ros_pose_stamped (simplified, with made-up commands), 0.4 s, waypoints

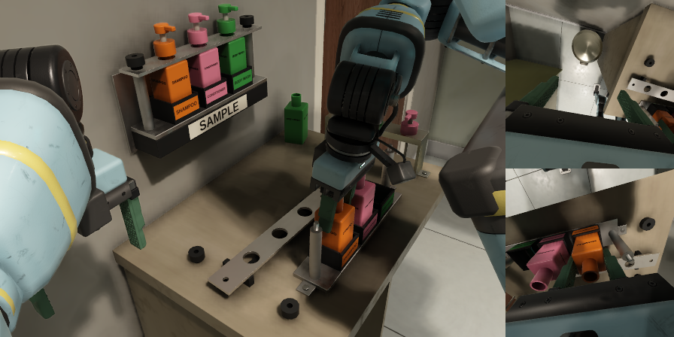R 391 -5 892, 12 0 -99, 1 100 0, 47. L 517 322 978, 0 0 -100, 0 -100 0, 110. Base. Camera 162 465 1309, 54 -65 -54, -79 -61 -6
right_pose: {position: {x: 0.3907, y: -0.0047, z: 0.8918}, orientation: {x: 0.005, y: 0.998, z: 0.001, w: 0.062}}
right_gripper: {position: 0.0470}
left_pose: {position: {x: 0.5174, y: 0.3216, z: 0.9784}, orientation: {x: -1.000, y: 0.000, z: 0.000, w: 0.000}}
left_gripper: {position: 0.1100}
base: {forward: 0.0000, left: 0.0000, turn_left: 0.000}

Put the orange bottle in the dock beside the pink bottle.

right_pose: {position: {x: 0.3907, y: -0.0047, z: 0.8909}, orientation: {x: 0.004, y: 0.998, z: 0.001, w: 0.061}}
right_gripper: {position: 0.0590}
left_pose: {position: {x: 0.5175, y: 0.3217, z: 0.9783}, orientation: {x: -1.000, y: 0.000, z: 0.000, w: 0.000}}
base: {forward: -0.0001, left: -0.0001, turn_left: 0.000}
